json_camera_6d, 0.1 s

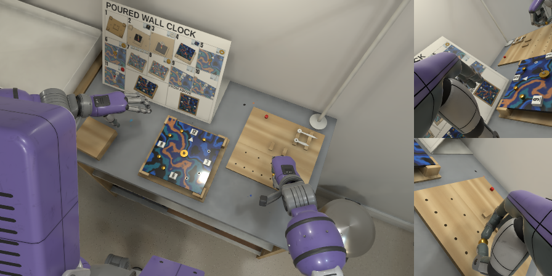R 207 114 1015, 0 33 95, 0 -95 33, 1, tips 18 34 107, 18 57 108, 7 43 69, -10 41 60. L -226 -64 993, 35 25 90, -88 41 23, 96, tips 15 9 124, 21 -102 125, 4 -102 125, -12 -103 122. Base. Camera 1033, 0 -38 -92
{"right": {"position": [0.207, 0.114, 1.015], "rotation": [-1.000, -0.004, -0.001, 0.004, -0.945, 0.326], "gripper": 0.001, "thumb": [0.018, 0.034, 0.107], "index": [0.018, 0.057, 0.108], "middle": [0.007, 0.043, 0.069], "ring": [-0.010, 0.041, 0.060]}, "left": {"position": [-0.226, -0.064, 0.993], "rotation": [0.314, 0.877, -0.363, -0.882, 0.411, 0.230], "gripper": 0.096, "thumb": [0.015, 0.009, 0.124], "index": [0.021, -0.102, 0.125], "middle": [0.004, -0.102, 0.125], "ring": [-0.012, -0.103, 0.122]}, "base": [0.000, 0.000, 0.000]}

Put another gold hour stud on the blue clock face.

{"right": {"position": [0.165, 0.096, 1.020], "rotation": [-0.978, -0.194, 0.076, 0.208, -0.925, 0.319], "gripper": 0.000, "thumb": [0.018, 0.035, 0.106], "index": [0.019, 0.054, 0.107], "middle": [0.006, 0.043, 0.069], "ring": [-0.011, 0.041, 0.060]}, "left": {"position": [-0.226, -0.064, 0.994], "rotation": [0.314, 0.877, -0.363, -0.882, 0.411, 0.230], "gripper": 0.096, "thumb": [0.015, 0.008, 0.124], "index": [0.021, -0.102, 0.126], "middle": [0.004, -0.102, 0.125], "ring": [-0.012, -0.103, 0.122]}, "base": [0.000, 0.000, 0.000]}
